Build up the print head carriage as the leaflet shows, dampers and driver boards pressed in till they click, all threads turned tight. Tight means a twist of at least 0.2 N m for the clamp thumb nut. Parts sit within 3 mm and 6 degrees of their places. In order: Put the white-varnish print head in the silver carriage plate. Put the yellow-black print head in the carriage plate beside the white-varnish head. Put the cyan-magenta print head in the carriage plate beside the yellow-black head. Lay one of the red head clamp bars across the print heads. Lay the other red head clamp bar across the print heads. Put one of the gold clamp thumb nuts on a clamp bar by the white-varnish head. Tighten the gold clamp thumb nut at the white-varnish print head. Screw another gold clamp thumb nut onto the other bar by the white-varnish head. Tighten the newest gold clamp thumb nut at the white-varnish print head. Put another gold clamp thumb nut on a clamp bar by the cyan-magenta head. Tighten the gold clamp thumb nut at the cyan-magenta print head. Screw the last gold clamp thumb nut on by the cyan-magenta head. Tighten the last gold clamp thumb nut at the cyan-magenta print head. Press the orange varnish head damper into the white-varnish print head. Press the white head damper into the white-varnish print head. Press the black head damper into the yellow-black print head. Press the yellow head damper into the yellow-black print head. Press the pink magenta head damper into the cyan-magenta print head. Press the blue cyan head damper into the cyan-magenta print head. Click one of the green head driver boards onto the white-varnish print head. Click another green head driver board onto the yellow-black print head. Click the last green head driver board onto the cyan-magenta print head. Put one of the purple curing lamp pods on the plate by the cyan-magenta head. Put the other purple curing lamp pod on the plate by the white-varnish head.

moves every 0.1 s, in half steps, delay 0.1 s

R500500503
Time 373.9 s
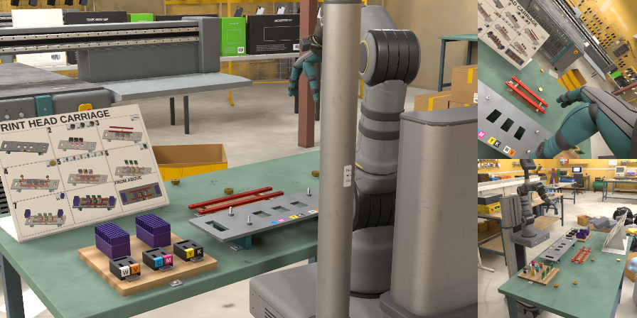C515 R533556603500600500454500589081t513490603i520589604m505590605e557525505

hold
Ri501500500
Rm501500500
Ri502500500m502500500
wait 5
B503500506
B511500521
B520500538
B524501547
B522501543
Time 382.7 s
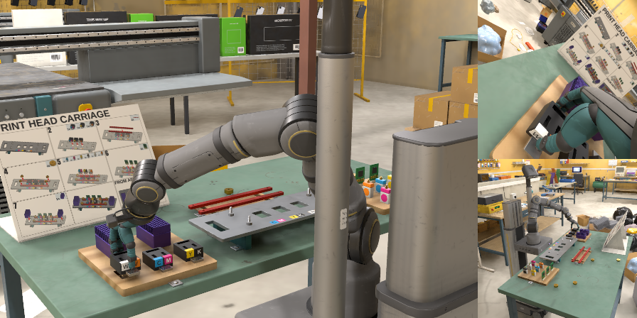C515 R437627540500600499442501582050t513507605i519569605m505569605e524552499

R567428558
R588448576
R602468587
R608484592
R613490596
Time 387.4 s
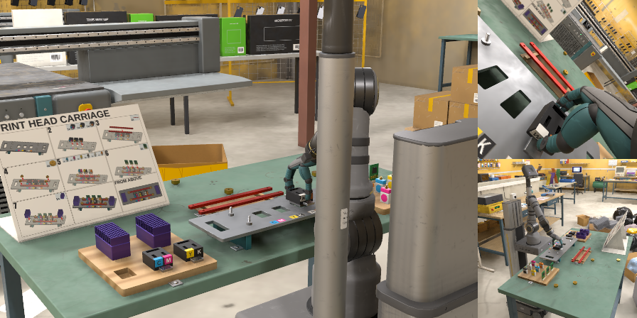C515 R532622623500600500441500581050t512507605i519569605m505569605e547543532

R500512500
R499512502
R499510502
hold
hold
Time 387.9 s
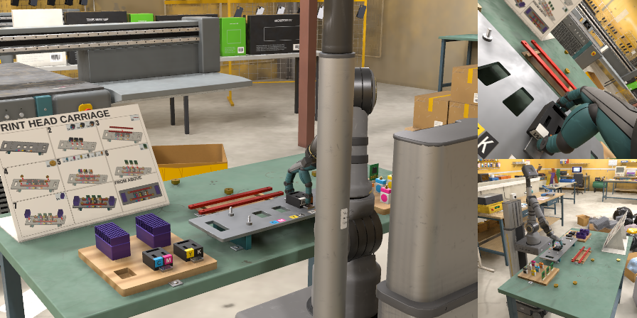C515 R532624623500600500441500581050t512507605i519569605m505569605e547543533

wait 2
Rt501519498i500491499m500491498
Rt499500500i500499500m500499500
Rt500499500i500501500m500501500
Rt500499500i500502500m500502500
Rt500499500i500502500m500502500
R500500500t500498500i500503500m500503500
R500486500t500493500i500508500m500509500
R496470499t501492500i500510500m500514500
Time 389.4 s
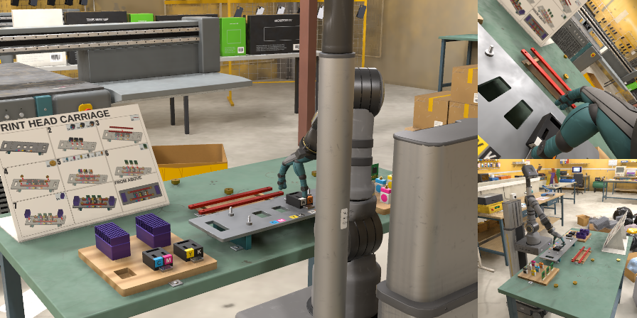C515 R527618620500600500441500581073t513496605i520581605m505583606e549543528

R373500432
R371504425
R373506416
R377506407
R386508399499502502500
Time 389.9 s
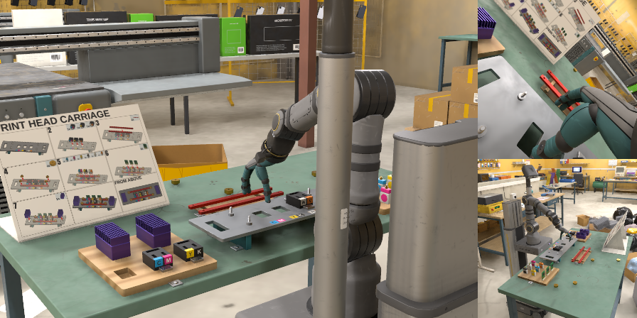C515 R503617606501600500441500581072t513497605i520581605m505582606e551543520

R395510390
R401510385
R409510378
R414512375
R420516377
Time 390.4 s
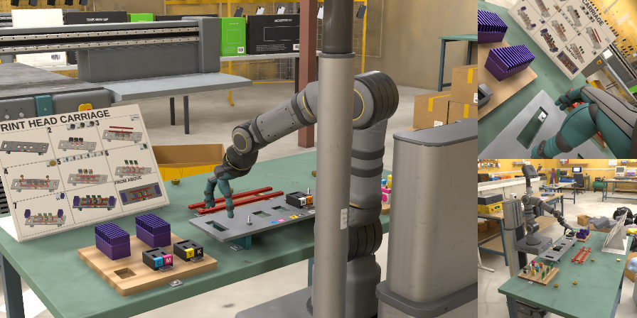C515 R482619585500600500442500581072t513497605i520581605m505582606e550543513

R428522386
R442532408
R458538433
R475536461
R486526482
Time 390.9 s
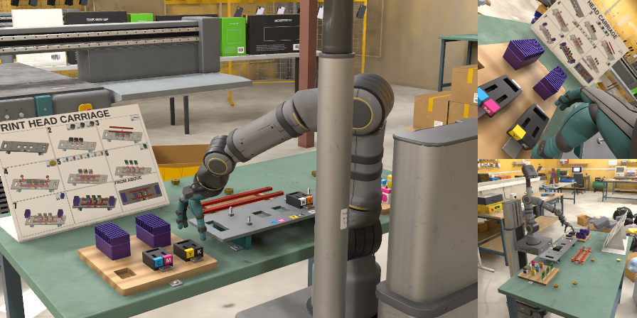C515 R469624564500600501442500582072t513497605i520581605m505582606e548544508

R495516494
hold
hold
R500500503
hold
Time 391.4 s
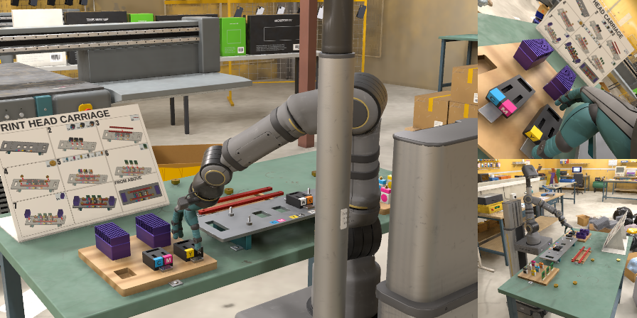C515 R467627561500600500442500582072t513497605i520581605m505582606e546544509

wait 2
R500508503t500502500i500498500m500498500e494502495
R502518504t500505500i500496500m500496500
R502524504i500496500m500496500
R500524503t500504500i500496500m500495500
R500518503t499504500i500496500m500495500
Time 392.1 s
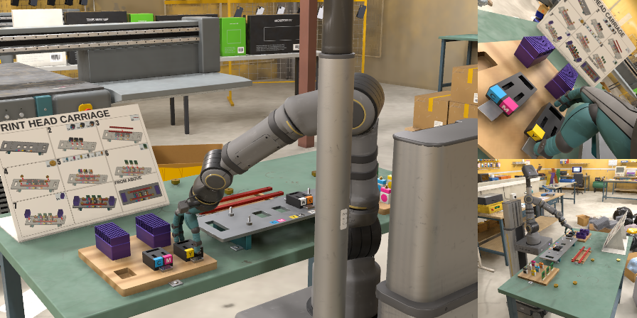C515 R467630562500600500442500582064t513502605i520577605m505578605e545544509

Rt499504500i500496500m500495500
Rt500504500i501496500m500495500
Rt500504500i501496500m500495500
Rt500504500i500496500m500495500
Rt500499500i499500500m500500499
Rt501513499i499494500m500494499
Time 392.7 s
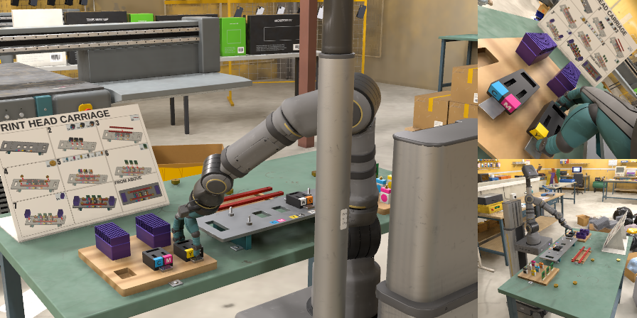C515 R467632562500600500442500581053t513506605i520572605m505571606e543544510

Rt502527496i499488499m500488497
Rt503537492i499482498m500483496
R502498501t502535492
R502486501t502536490i499480497m499481495
R502472504
R506454512
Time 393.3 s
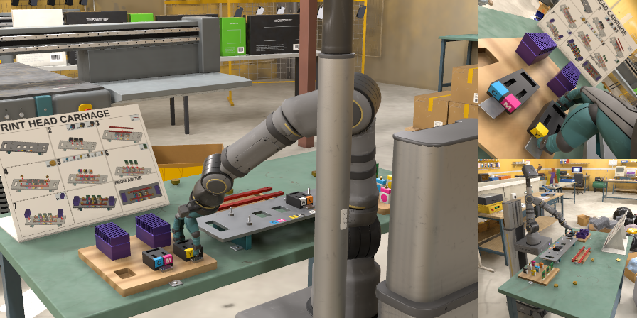C515 R467631562500600500442500582050t513508605i520571605m506571605e544544510

R512440527
R527436553
R541438579
R556450602
R563460615
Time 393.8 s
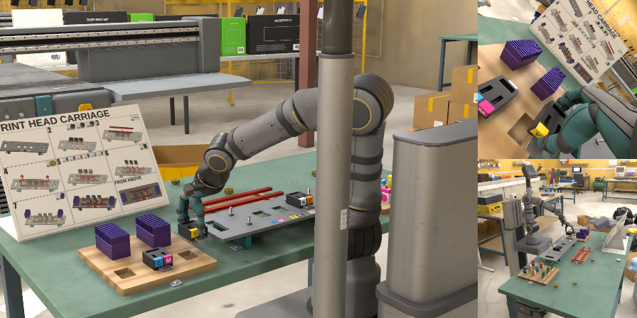C515 R470621568500600500442500582050t513509604i520571605m505571605e549544509

R571470619
R579474618
R587474611
R597474604
R606474592
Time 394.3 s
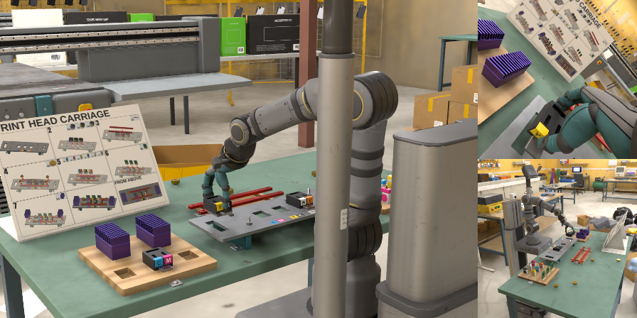C515 R484614590500600499442500581050t513509604i520571605m505571605e550543514

R614476584
R622480574
R622486567
R617506558
R603528550
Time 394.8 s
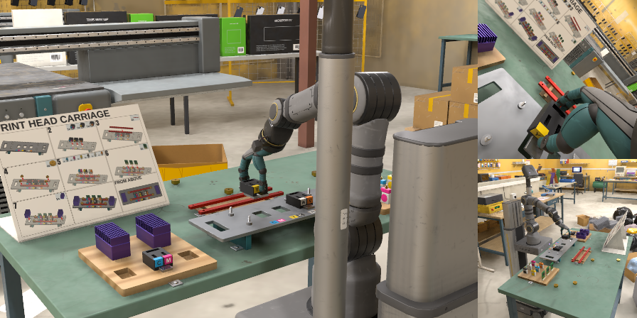C515 R506610607500600500442500582050t513509604i520571605m505571605e553543517

R575546537
R548554523
R524546511
R511532506
hold
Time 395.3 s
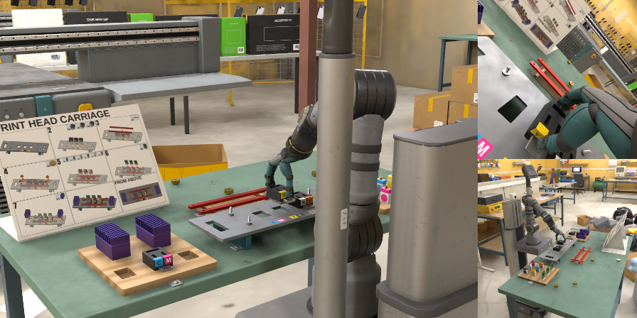C515 R520617614500600500442500581050t513509604i520571605m505571605e552543522

hold
hold
hold
R500502500502500501500
R500506500
R498510499500500503500
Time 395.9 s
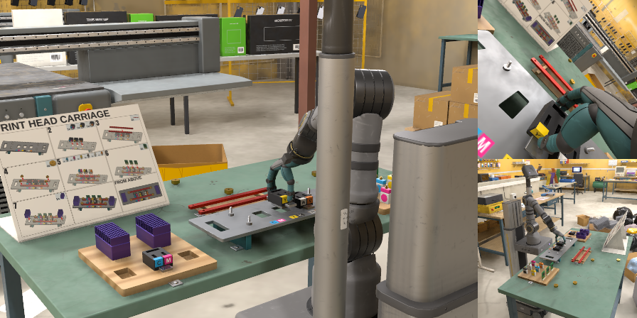C515 R521620614500600500442500582050t513509604i520571605m505571605e552543523

R497512500
R499512502
R499512502
R502512501
R500512500
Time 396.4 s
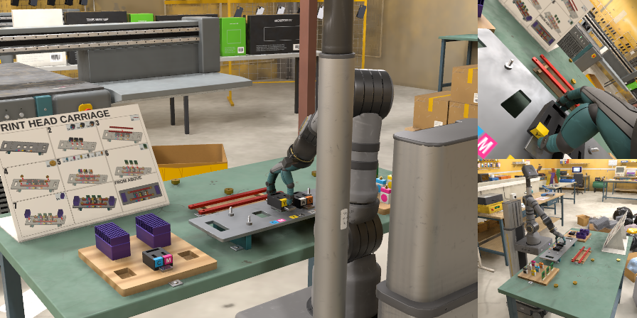C515 R521622614499600500442499582050t513509604i520571605m505571605e552543524

R500512500
R499512502
R499512502
hold
R500506500
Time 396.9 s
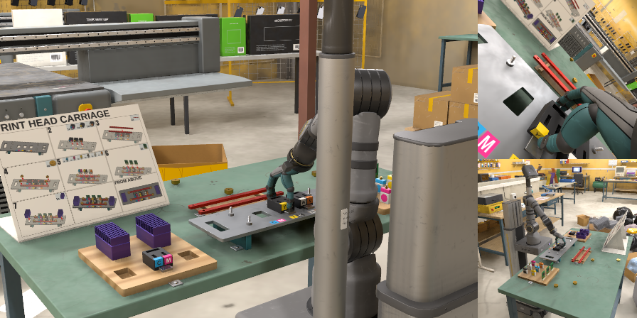C515 R521624614499600500442499582050t512509604i520571605m505571605e551543525

hold
hold
R499500502
hold
hold
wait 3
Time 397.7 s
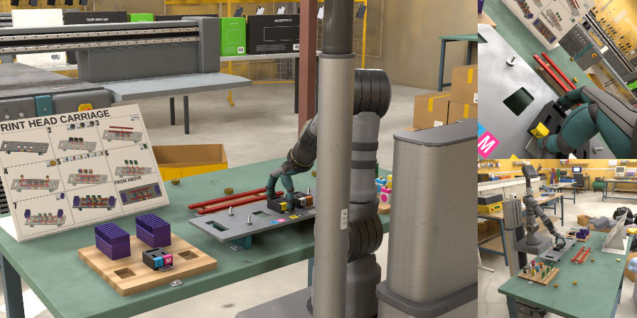C515 R521624614499600500442499582050t512508604i520571605m505571605e551543525

R500500500t502526496i499486499m500486498
Rt501508500i500496500m500496500
Rt500499500i500501500m500501500
Rt500499500i500501500m500501500
Rt500499500i500502500m500502500
R500498500t500498500i500502500m500502500
R500486500t500494500i500506500m500506500
R497470498t500490500i500511500m500511500
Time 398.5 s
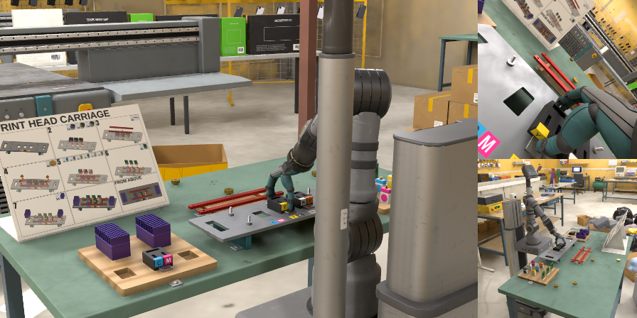C515 R521624613499600500442499582057t512505604i520574606m506574605e551543525

R482458487i500509500m500509500
R463454469t500496500i500503500m500504500
R437464445m500499500
R415476423i500498500
R399490408
